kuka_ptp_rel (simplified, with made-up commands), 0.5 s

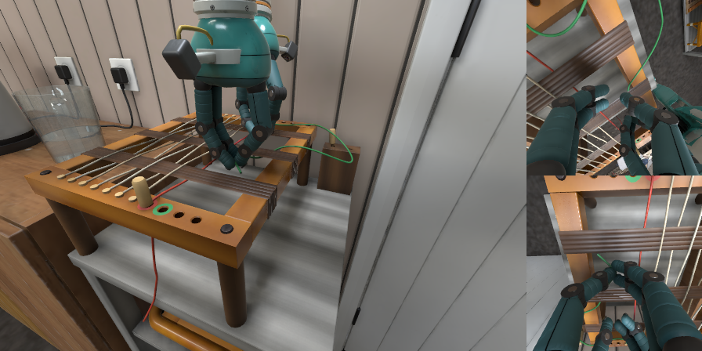R joints 94 13 -61 78 72 -98 0, 450 109 157, 3 1 -100, 16 99 1, 0, tips 0 -6 146, 12 4 147, -12 5 147. L joints 100 40 -80 62 -67 89 -93, 542 93 170, -28 -17 -94, -66 -68 32, 15, tips 0 17 146, 12 -15 146, -12 -15 147. Torso joints 452. Base. Head 12 30. Camera 194 19 280, 85 18 -50, 21 -98 0

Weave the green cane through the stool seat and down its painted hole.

R: PTP_REL {A1 2.37, A2 4.09, A3 1.60, A4 9.94, A5 6.93, A6 -0.63, A7 5.24}
L: PTP_REL {A1 3.93, A2 4.55, A3 -3.43, A4 -0.20, A5 11.21, A6 3.43, A7 41.68}
L: GRIP(14.0)
SET_torso({t1 -1.0})
